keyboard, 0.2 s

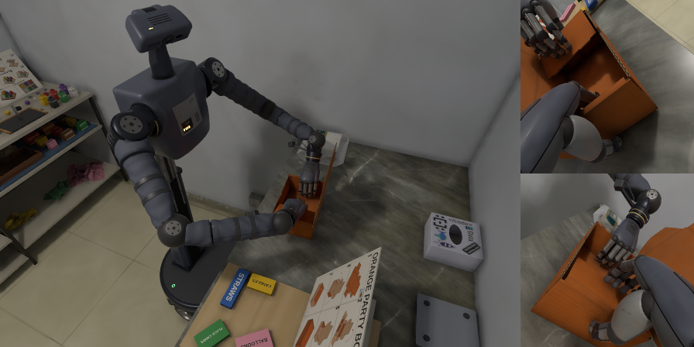R 89 902 757, 17 95 26, 32 -31 90, 61, tips 15 11 124, 21 87 126, 4 87 125, -12 84 122, -28 84 109. L 160 958 951, 3 100 -3, 36 2 93, 25, tips 15 -26 125, 21 -67 125, 4 -67 125, -12 -67 122, -28 -69 109. Base. Camera 1875, -2 67 74, 100 3 0

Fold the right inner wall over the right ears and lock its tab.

R> f7 w1 k6 x1 thumb 0 1 0 ring 0 -3 0 little 0 -3 0 L> z5
